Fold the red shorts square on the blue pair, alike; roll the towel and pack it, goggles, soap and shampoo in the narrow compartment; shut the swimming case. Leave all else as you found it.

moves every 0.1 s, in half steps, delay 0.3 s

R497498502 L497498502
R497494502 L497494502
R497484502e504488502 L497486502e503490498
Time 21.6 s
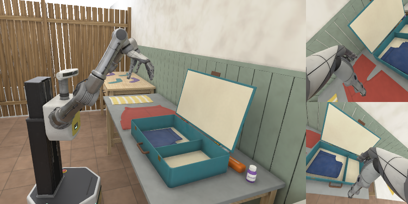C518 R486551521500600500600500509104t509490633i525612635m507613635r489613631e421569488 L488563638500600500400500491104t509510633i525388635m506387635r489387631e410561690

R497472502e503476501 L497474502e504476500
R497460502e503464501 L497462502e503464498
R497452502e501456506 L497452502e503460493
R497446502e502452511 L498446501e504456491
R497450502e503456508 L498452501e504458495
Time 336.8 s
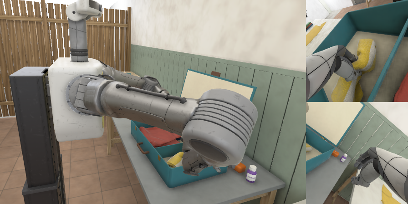C518 R578619421532593516584464541034t514526634i525576635m507576635r489576632e530534328 L557663503495598521505480598007t517461634i524438635m506438636r488443632e496569556

L493500511510480501500t506456476m500517492
L494502509508482502500t506456475
L494502509507484500500t506456475
L493500507504486500500t506456475i495527487
L494500506503492498500t506455475
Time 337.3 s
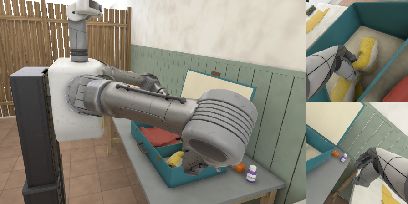C518 R578619421532593516584464541034t514526634i525576635m507576635r489576632e530535328 L555663505491596527488472595007t517462634i525438635m508438636r489445631e496565558

L497502502502496499500t506455475
Lt506455475
Lt506455475
L497500502t506455475
L498498497497500499500t505458479i495524489m498515493r500505498
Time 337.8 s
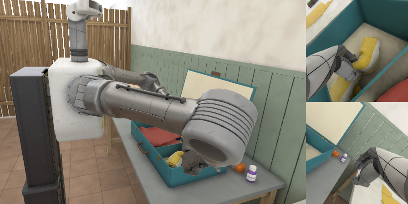C518 R578619421532593516584464541034t514526634i525576635m507576635r489576632e530535328 L555663506489595529482470594007t516462634i526439635m508438636r489445631e496564559

L500492486489498497500t502477490i497510495m498504497r500495499
L501486478483496496500t499502498i499492499m498491499r500488500
L500480481483496496500t498513500i501485500m499486500r500483500
L498472485486496497500t498514501i500486500m499487500r500487500
L495466489489494497500t498513501i500489500m500491500r500488500
L494464490489494497500t499505500i500497500m500498500r500495500
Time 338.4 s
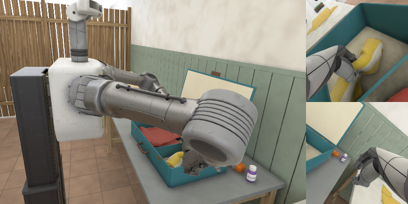C518 R578619421532593516584464541034t514526634i525576635m507576635r489576632e530535328 L556661502491598519479479596021t516467633i525430635m506429635r489433631e494566561

L490468488492494498500t500499500i500501500m500501500e496488509
L489470486493494500500i500503500e495482510
L489470483493494497500
L484474482493494497500
L481474481493494500500
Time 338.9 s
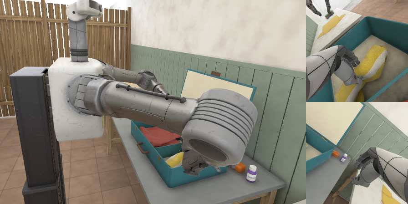C518 R578619421532593516584464541034t514526634i525576635m507576635r489576632e530534328 L554652498492599509473489596037t514476634i525423635m506423635r489423631e491562565

L483480485494494499500
L490490492
hold
hold
hold
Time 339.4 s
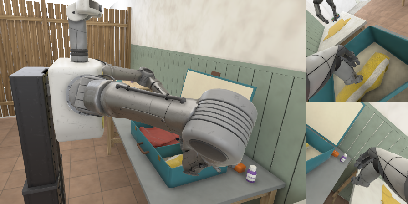C518 R578619421532593516584464541034t514526634i525576635m507576635r489576632e530535328 L551647494493600505469493595036t514475634i525423635m506423635r489423631e489559569

L496498493498500501500t501497500i500503500m500503500r500503500
L495498484497500499500t501495500i500505500m500505500r500505500
L493500474496498498500t501495500i500505500m500505500r500505500
L490500466495498496500t501495500i500505500m500505500r500505500
L490502461492498495500t501495500i500505500m500505500r500505500
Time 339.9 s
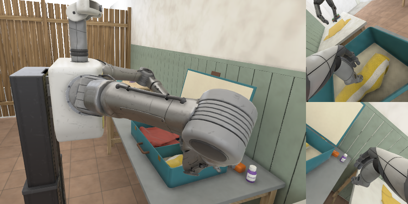C518 R578619421532593516584464541034t514526634i525576635m507576635r489576632e530535328 L551647491493600504469494595029t515472634i525427635m506427635r489426631e489560568

L488504458492496495500t501496500i500505500m500505500r500505500
L487506461492496495500t501496500i500505500m500505500r500505500
L487508464492496495500t501496500i500505500m500505500r500505500
L483510466491496496500t501496500i500505500m500505500r500505500e500520493
L484512467492498495500t501495500i500504500m500504500r500504500e497526492
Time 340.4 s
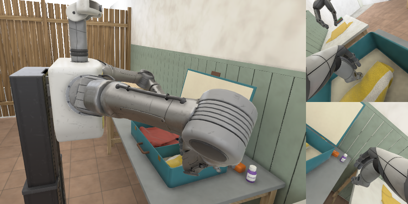C518 R578619421532593516584464541034t514526634i525576635m507576635r489576632e530535328 L549648481497600498466501594016t516466634i525434635m506434636r489433631e490564566

L484520470495498496500t500495499i500503499m500502499e496534490
L481528474494498499500t501487496i499508497m500504498e495540489
L484534479494498499500t500499500i500501500m500501500e493542488
L486538485496498498500t500495499i499503500m500502500e491540489
L489536493t500496499m500501500
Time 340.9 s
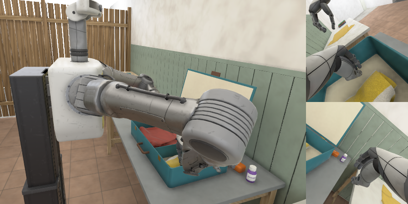C518 R578619421532593516584464541034t514526634i525576635m507576635r489576632e530535328 L545654472499600492464507593000t517457633i525441634m506440635r489439632e489572564

L491532501t499504501i500498500m500499500
L493524504
L495516508
L495508508
L494502509
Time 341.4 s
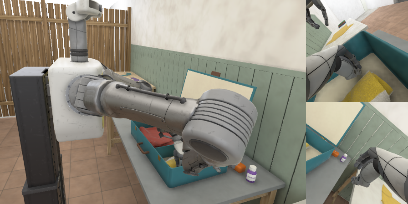C518 R578619421532593516584464541034t514526634i525576635m507576635r489576632e530535328 L543663470500600490463509593001t517458634i524441635m506440635r489439631e486580563

L491498515503500501500
L489498521
L489498524503500501500
L487498525504500502500
L488498526504500502500
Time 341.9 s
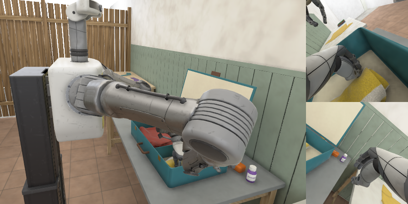C518 R578619421532593516584464541034t514526634i525576635m507576635r489576632e530535328 L542664474500600492463508593004t517460634i524440635m506440635r489439631e485580564

L488498526504500502500
L486498527506500501500
L486498527506500501500
L486498523
L488498519503500501500
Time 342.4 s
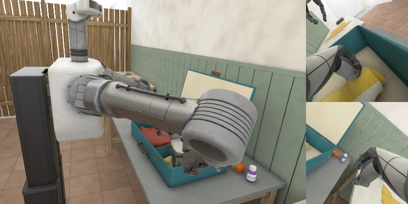C518 R578619421532593516584464541034t514526634i525576635m507576635r489576632e530535328 L539664482498600496463503593004t517460634i524440635m506440635r489439631e483577568

L492498517
L495498510501500502500
L496498505501500502500
hold
hold
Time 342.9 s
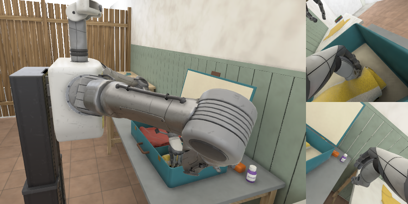C518 R578619421532593516584464541034t514526634i525576635m507576635r489576632e530535328 L537664486497600498463501593004t517460634i524440635m506440635r489439631e481575571

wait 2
L500492496
L503486489
L506476487
L504468488
L503460493499496498500
